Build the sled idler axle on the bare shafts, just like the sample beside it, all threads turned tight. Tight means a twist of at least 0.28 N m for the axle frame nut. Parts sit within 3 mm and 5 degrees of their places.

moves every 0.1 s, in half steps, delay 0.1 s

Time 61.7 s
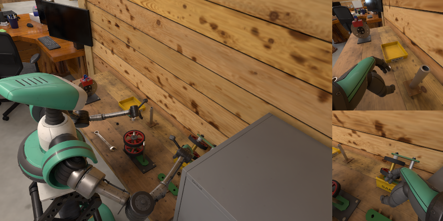C538 R536754480464586535571501571044t515517624i524576626m506576625r490540566l479539559e491712375 L468780589531587540580500439044t515483624i524424625m506424625r490460566l479461559e392747533

L462534554500426500500
L469528544500452500500
L474522536500474500500
L482512522
hold
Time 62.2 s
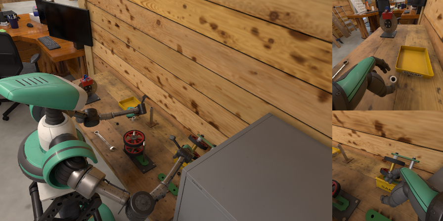C538 R536754480464586535571501571044t515517624i524576626m506576625r490540566l479539559e491712375 L459788600513587548597500475044t515483624i524424625m506424625r490460566l479461559e403742533

hold
L501500498
L500504500
L500518507
L498532515502500501500
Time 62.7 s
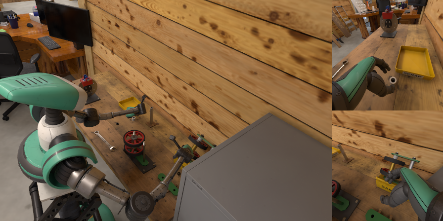C538 R536754480464586535571501571044t515517624i524576626m506576625r490540566l479539559e491712375 L459789601513587548597500474044t515483624i524424625m506424625r490460566l479461559e403742533

L497538517
L497538512
L498530508
L498524503t500497500i500502500m500502500
L501522503t500491500i500508500m500508500
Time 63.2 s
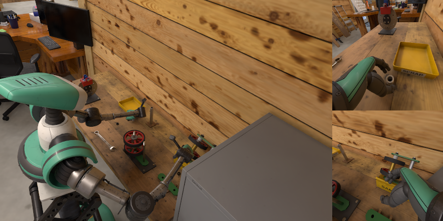C538 R536754480464586535571501571044t515517624i524576626m506576625r490540566l479539559e491712375 L458798604512586549597501474043t515482624i524424625m506424625r490460566l479461559e406740532

L500520500t500488500i500512500m500512500
L500512500t500489500i500512500m500512500
Lt500499500i500501500m500501500
Lt500496498i500501499m500501499r500500498l500500499
Lt500494498r500500497l500500497
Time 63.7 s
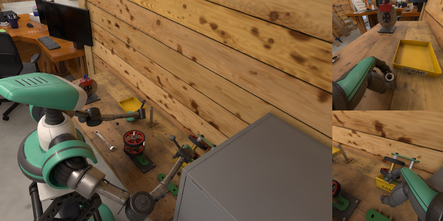C538 R536754480464586535571501571044t515517624i524576626m506576625r490540566l479539559e491712375 L458801604512586549597501474024t515473624i524434625m506434625r490460566l479461559e407740532

Lt500496499m500502500
Li500502500r500500497l501500497
Lr500500497l500499498
Lt500496499m500503499
Lt501495499i499503499r500499498l500499498
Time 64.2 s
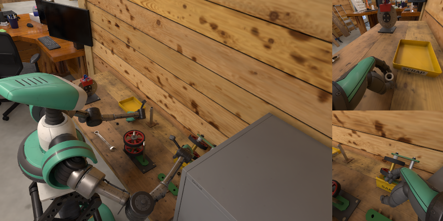C538 R536754480464586535571501571044t515517624i524576626m506576625r490540566l479539559e491712375 L458801604512586549597501474022t515472624i524434625m507434625r490460561l479460555e407740532

Lr500499498
L500498500t501497500l500499498
L500482500i500502500r499499499l500499500
L500466500m499502500
L501458498t500495499l500500501
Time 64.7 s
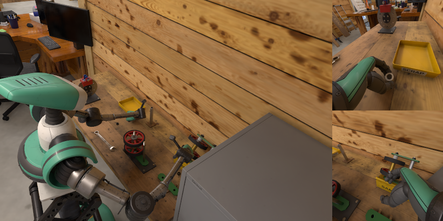C538 R536754480464586535571501571044t515517624i524576626m506576625r490540566l479539559e491712375 L459798604512586549597501474022t516472624i524435625m506435625r490459559l478459554e406740532

L500456496
L500454484499510502500
L502454469499526502500e445526506
L504456451500546500500e416536508
L504458439500564500500t500494499i499504499m500503499l501500500e396534510
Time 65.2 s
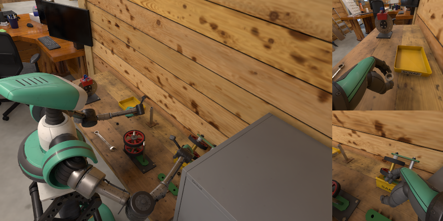C538 R536754480464586535571501571044t515517624i524576626m506576625r490540566l479539559e491712375 L460786598521587545590501457022t515472624i524435625m506435625r490458559l478459554e394746534

L503458429499578502500t500493499r500500499l501500499
L504454423499586502500
L506454420499588502500i500504499m500503499r500499498l500500499
L508454421499588502500e399474532
L510454422499588502500e407458538
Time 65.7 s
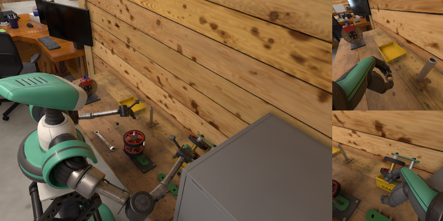C538 R536754480464586535571501571044t515517624i524576626m506576625r490540566l479539559e491712375 L462772575547587515528501404021t515471625i524435625m506435625r490458558l478459553e365747539

L510452422497588501500e416446538
L510450425498588499500e427438540
L512452426498588499500e442432542
L513454424497588501500e457426544
L514452427497588501500
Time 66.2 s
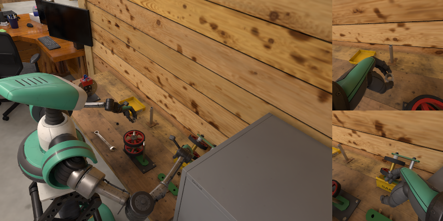C538 R536754480464586535571501571044t515517624i524576626m506576625r490540566l479539559e491712375 L465761555544588480457500410021t515471625i524435625m506435625r490458558l478459553e348730550

L516450428496588500500
L515450429496586500500
L515452437497578498500
L514458445497566498500
L512466456498546499500
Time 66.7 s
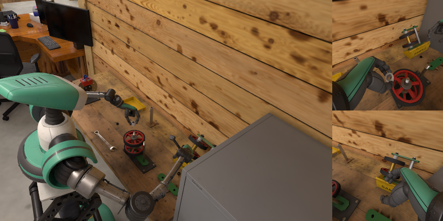C538 R536754480464586535571501571044t515517624i524576626m506576625r490540566l479539559e491712375 L467749535518587454408499462021t515471625i524435625m506435625r490458558l478459553e352721557

L509472466498526499500
L505484480498512499500t501495498
Lt501496499i499503499r500500501
hold
Lt501495499m500502499r500501501l501500501
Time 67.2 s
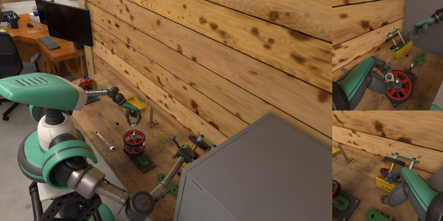C538 R536754480464586535571501571044t515517624i524576626m506576625r490540566l479539559e491712375 L468745530512587452404499474021t515472624i523435625m506436625r490458558l478459553e356722557

hold
hold
L505504484503500499500
L509510470505500499500
L510512464505500499500
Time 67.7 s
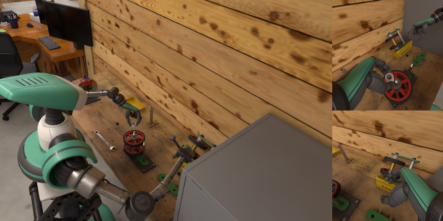C538 R536754480464586535571501571044t515517624i524576626m506576625r490540566l479539559e491712375 L469746527513588454404500473021t515472624i523435625m506436625r490459559l479459554e357724557

L508514467505500499500
L505514480
L501516494
L500518500
L500520500
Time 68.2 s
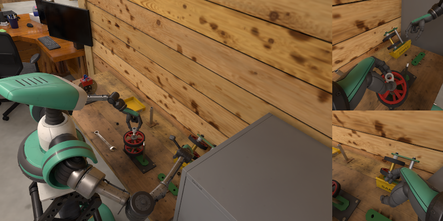C538 R536754480464586535571501571044t515517624i524576626m506576625r490540566l479539559e491712375 L471751523513589456404501473021t515472624i523435625m506436625r490459559l479459554e359726555

L500522500
L500524500
L500530500
L500532500
L499526502
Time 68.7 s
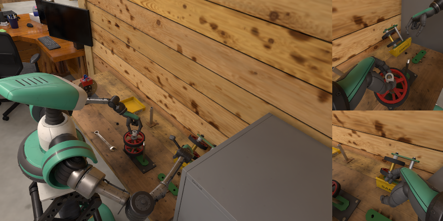C538 R536754480464586535571501571044t515517624i524576626m506576625r490540566l479539559e491712375 L471758523513589456404501474021t516472624i523435625m506436625r490459559l479459554e358728554

L500518500
L500518500
L500520500
Lt499494499r500500501
L500504500
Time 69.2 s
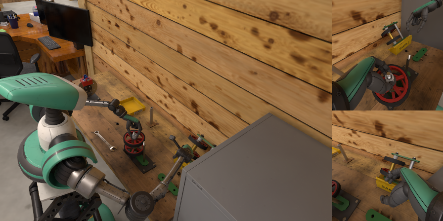C538 R536754480464586535571501571044t515517624i524576626m506576625r490540566l479539559e491712375 L470763523513589456404501473021t516472625i523436625m506436624r490459559l479459554e357729553

Lt499493499m501500501
Lt499492498m501501500r500500499
Li500503500l500500499
Lr500499498
Lt500494499
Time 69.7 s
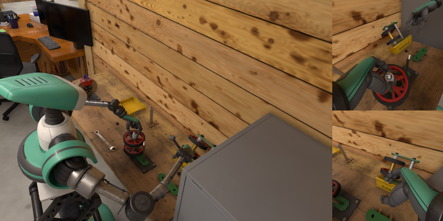C538 R536754480464586535571501571044t515517624i524576626m506576625r490540566l479539559e491712375 L470763523513589456404501473021t515472624i524436625m507436625r490458559l478459553e357729553

L502502501t500498500i500501500m500501500r500500501
Lt500501500i500499499m500499500l500500501
Lt500501500i500498500
L500500500t500501500i500497500m500497500
Lt500502500i500497500m500496501
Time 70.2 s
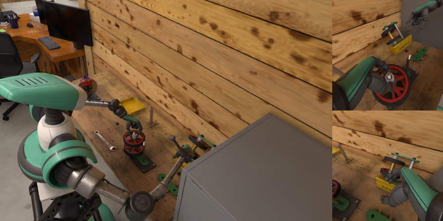C538 R536754480464586535571501571044t515517624i524576626m506576625r490540566l479539559e491712375 L471763523513589456404501473024t515474625i524434625m507435624r490458559l478459554e357729553

L499496502t500506500i500494500m500492501r500501501l501500501
L497482510t500509500i500491500m500487501r500501503l501501503
L495464523t500501500i500499500m500497500r500501505l500501504
L495454535t500501500i500498500m499498500l500501504
L500456547500498500500i500499500
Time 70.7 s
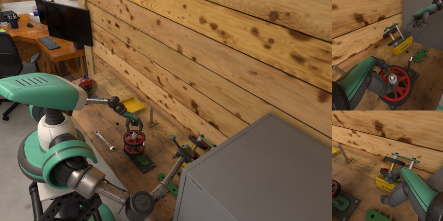C538 R536754480464586535571501571044t515517624i524576626m506576625r490540566l479539559e491712375 L470756528513589456404501473037t515479625i524428625m507426625r490460564l478460558e356726555

L513468571506488501500r500500502
L530480593513480506500
L539490605516474508500l500500501
L542494609516472508500
L542498612516472508500
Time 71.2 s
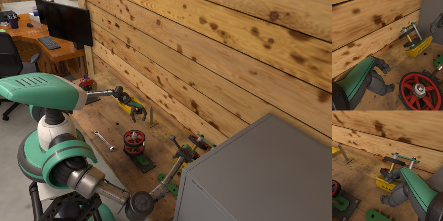C538 R536754480464586535571501571044t515517624i524576626m506576625r490540566l479539559e491712375 L477752552516593468410500457039t515480625i524426625m506426625r490460566l478461559e364724557

L544498613516472508500
L544500613516472508500
L543502610517472510500
L543506607517472510500
L540508601515474509500
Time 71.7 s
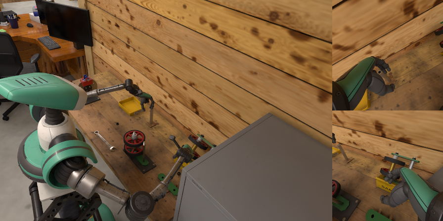C538 R536754480464587535571501571044t515517624i524576626m506576625r490540566l479539559e491712375 L489753582513598484423500436039t515480625i524426625m506425625r490460566l478461560e382723557

L531510580510482506500
L521508557507488504500
L512506531
hold
hold
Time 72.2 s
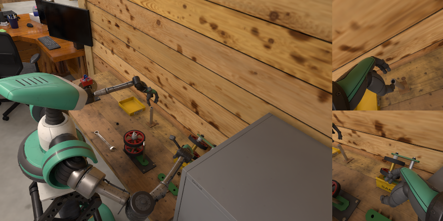C538 R536754480464586535571501571044t515517624i524576626m506576625r490540566l479539559e491712375 L494755595510599490430500429039t515480625i524426625m506425625r490460566l478461560e392721556

hold
L499520502502500501500
L497540501
L497550501
L497546501
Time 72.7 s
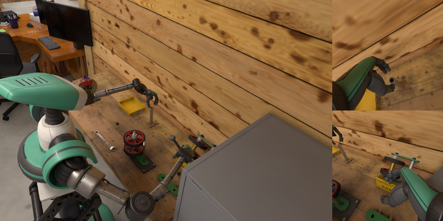C538 R536754480464586535571501571044t515517624i524576626m506576625r490540566l479539559e491712375 L493761596510599491430500429039t515480625i524426625m506425625r490460566l478461560e391723555

L498538499e494506499
L498528499t500496500i500503500m500503500
L499522502t500491500i500508500m500508500
L500522500t500487500i500512500m500512500
Lt500488500i500512500m500512500
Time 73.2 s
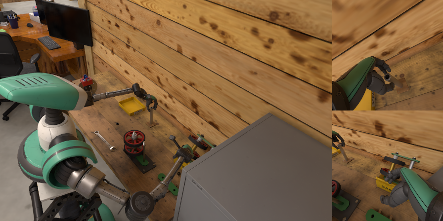C538 R536754480464586535571501571044t515517624i524576626m506576625r490540566l479539559e491712375 L493770596510599491430500429024t515472625i524433625m506433626r490460566l478461560e391725554

L500504500t500496499i500501500m500502500
Lt501490497i499503499m500504498r500500498l501500498
Lt501482493i498506497m500507496r500500497
Lt502480493i498510497m500510496l501500497
Lt501482493m500510495r500500497
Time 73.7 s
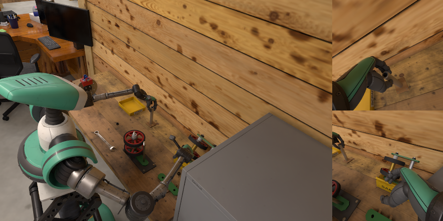C538 R536754480464586535571501571044t515517624i524576626m506576625r490540566l479539559e491712375 L493770596510599491430500429014t516466624i523438625m506436625r490460563l479461557e391725554

Li499510497m500511495r500500497l501500498
Lr500500497l500500498
Lt501482493i499509497m499511496r500500497l500500498
hold
Lr500499497l500499498
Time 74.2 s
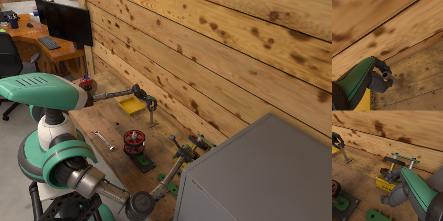C538 R536754480464586535571501571044t515517624i524576626m506576625r490540566l479539559e491712375 L493770596510599491430500429013t515466624i524438625m506437625r490460559l479461554e391725554

hold
hold
L498496499r499499498l500499498
hold
hold
Lt501482494r500498499l500499499
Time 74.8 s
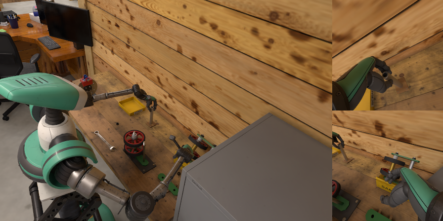C538 R536754480464586535571501571044t515517624i524576626m506576625r490540566l479539559e491712375 L493770596510599491430500429013t515466624i524438625m506437625r490458556l478458551e391725554

hold
L500488500
L500470500
L500456500
L498452499
L498452496
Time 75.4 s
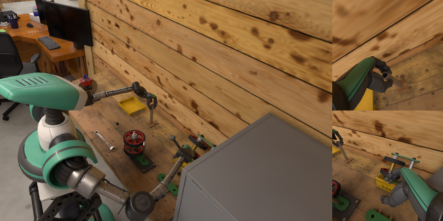C538 R536754480464586535571501571044t515517624i524576626m506576625r490540566l479539559e491712375 L493761596510599491430501429013t515467624i524439625m506437625r490457555l478458551e390723555

L497452489
L495448469500504500500
L494440440500510500500
L491438415499516502500
L488438399499520502500
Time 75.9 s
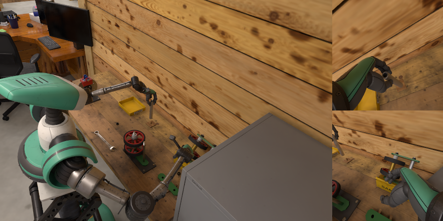C538 R536754480464586535571501571044t515517624i524576626m506576625r490540566l479539559e491712375 L492748584510599490425501433013t515467624i524439625m506437625r490457555l478458551e387721557

L488438392499520502500
L487440390499520502500
L487444390499520502500e502490504
L487448387499522502500
L486452384499522502500
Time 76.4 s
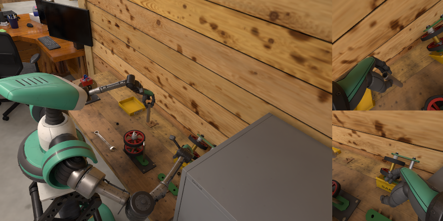C538 R536754480464586535571501571044t515517624i524576626m506576625r490540566l479539559e491712375 L488732555507599489414501448013t515467624i524439625m506437625r490457555l478458551e386719558

L488456381499520502500
L488462381499520502500
L486468380499522502500
L485472381499520502500
L488474385499520502500
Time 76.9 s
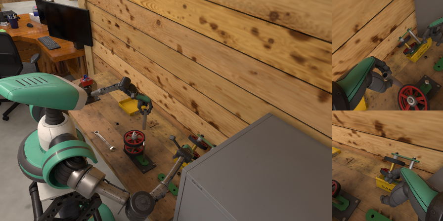C538 R536754480464586535571501571044t515517624i524576626m506576625r490540566l479539559e491712375 L484722524504599488406500465013t515467624i524439625m506437625r490457555l478458551e395720555

L490476401498516499500
L493484423498510499500
L494490452
L495496481499502502500
L499496497
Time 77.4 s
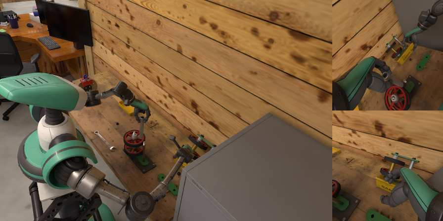C538 R536754480464586535571501571044t515517624i524576626m506576625r490540566l479539559e491712375 L482719506504599488404500473013t515467624i524439625m506437625r490457555l478458551e403720551

hold
hold
L508502491502500497500
L517506480503500495500
L520506475503500495500
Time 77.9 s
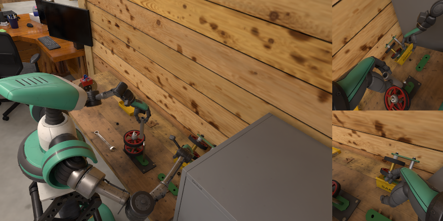C538 R536754480464586535571501571044t515517624i524576626m506576625r490540566l479539559e491712375 L484719504505599488404502473013t515467624i524439625m506437625r490457555l478458551e405720550

L518506478503500495500
L512510488
L503512495e495500504
L498512499
L499512502
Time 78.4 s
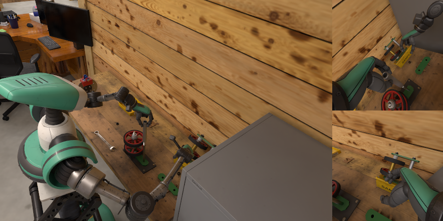C538 R536754480464586535571501571044t515517624i524576626m506576625r490540566l479539559e491712375 L487722501507599490404504473013t515467624i524439625m506437625r490457555l478458551e406720549

L499514502
L500512500t500482494m500511495
hold
hold
hold
